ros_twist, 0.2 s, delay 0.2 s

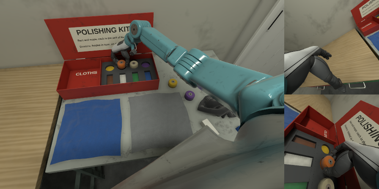R 653 -236 893, 0 0 -100, 79 62 0, 38, tips 15 19 124, 21 73 125, 4 72 125. L 334 458 1198, 0 0 -100, -100 0 0, 96, tips 15 12 123, 21 -106 124, 4 -106 125. Base. Head -31 54. Camera 118 -38 1390, 50 -30 -81, -52 -85 0

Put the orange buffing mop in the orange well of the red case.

right_twist: {linear: {x: 0.001, y: -0.001, z: -0.020}, angular: {x: 0.00, y: 0.00, z: 0.00}}
right_gripper: {position: 0.023}
right_thumb: {thumb_x: 0.000, thumb_y: 0.000, thumb_z: 0.000}
right_index: {index_x: 0.000, index_y: 0.000, index_z: 0.000}
right_middle: {middle_x: 0.000, middle_y: 0.000, middle_z: 0.000}
left_twist: {linear: {x: 0.000, y: 0.000, z: 0.000}, angular: {x: 0.00, y: 0.00, z: 0.00}}
left_gripper: {position: 0.096}
left_thumb: {thumb_x: 0.000, thumb_y: 0.000, thumb_z: 0.000}
left_index: {index_x: 0.000, index_y: 0.000, index_z: 0.000}
left_middle: {middle_x: 0.000, middle_y: 0.000, middle_z: 0.000}
cmd_vel: {linear: {x: 0.000, y: 0.000}, angular: {z: 0.00}}
head: {pan: 0.00, tilt: 0.00}
